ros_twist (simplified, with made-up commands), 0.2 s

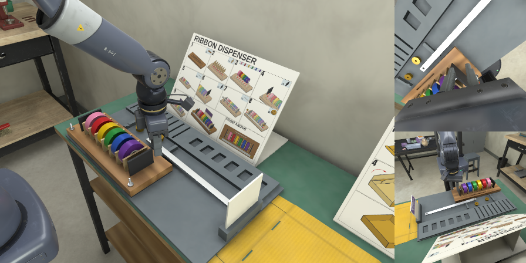R 464 -48 117, -1 1 -100, -45 -90 0, 27. Base. Camera 121 -549 637, 55 56 -61, 72 -70 1

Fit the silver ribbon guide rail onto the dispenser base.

twist: {linear: {x: 0.052, y: -0.054, z: -0.014}, angular: {x: 0.04, y: 0.03, z: -1.03}}
gripper: {position: 0.027}
cmd_vel: {linear: {x: 0.000, y: 0.000}, angular: {z: 0.00}}
